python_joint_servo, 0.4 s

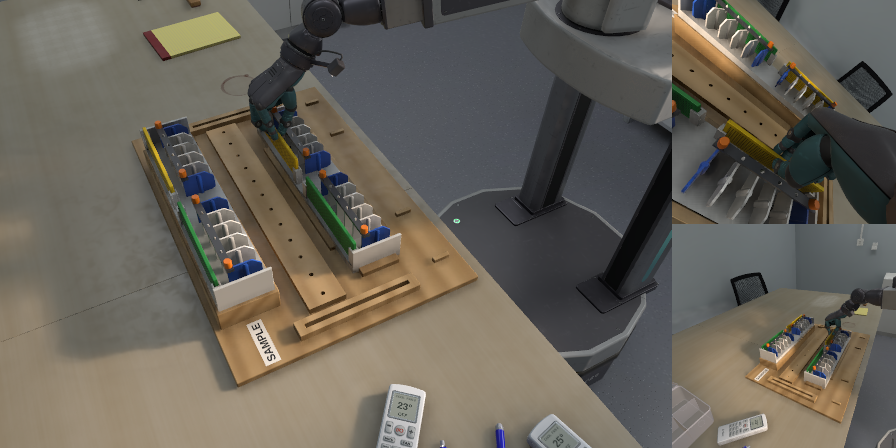R joints 19 81 46 14 -47 -25, 649 -151 84, -2 0 -100, 100 -1 -2, 1, tips 15 39 122, 24 55 121, 7 55 123, -8 26 69, -16 31 59. Torso joints 621. Base. Camera 948 701 774, -30 -62 -73, -89 45 -1
arm.servo_j([0.324, 1.409, 0.046, 0.249, -0.820, -0.430])
arm.gripper.move(0.001)
arm.move_thumb(0.015, 0.039, 0.122)
arm.move_index(0.024, 0.055, 0.121)
arm.move_middle(0.007, 0.055, 0.123)
arm.move_ring(-0.008, 0.026, 0.069)
arm.move_little(-0.016, 0.031, 0.059)
torso.move(0.621)
base.move(0.000, 0.000, 0.000)

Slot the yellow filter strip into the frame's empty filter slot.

arm.servo_j([0.325, 1.390, 0.048, 0.254, -0.801, -0.439])
arm.gripper.move(0.000)
arm.move_thumb(0.016, 0.052, 0.117)
arm.move_index(0.023, 0.049, 0.120)
arm.move_middle(0.005, 0.048, 0.119)
arm.move_ring(-0.009, 0.027, 0.069)
